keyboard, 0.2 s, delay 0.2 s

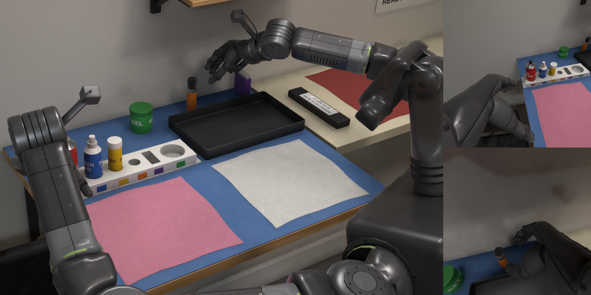R 20 770 1565, -64 77 -4, -6 0 100, 47, tips 15 16 124, 24 78 125, 6 78 126, -10 40 66, -22 39 59. L -224 689 986, 33 89 31, 69 -1 -72, 96, tips 15 12 123, 21 -106 124, 4 -106 125, -13 -107 122, -28 -104 102. Base. Camera 880, 3 53 85, 100 -5 0

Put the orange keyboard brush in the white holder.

R> a10 f13 s1 x9 thumb 0 5 0 index 0 -5 0 middle 0 -6 0
